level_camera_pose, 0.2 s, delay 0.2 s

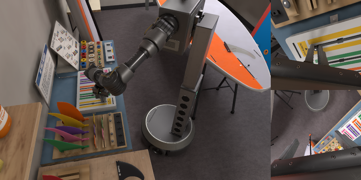R 100 597 1375, 0 100 0, -47 0 -88, 110. L -238 1057 896, 1 100 0, -95 1 32, 13. Base. Camera 1105, -1 73 68, 100 1 0
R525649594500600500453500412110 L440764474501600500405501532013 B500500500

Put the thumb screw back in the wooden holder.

L441757471501600500408501540000
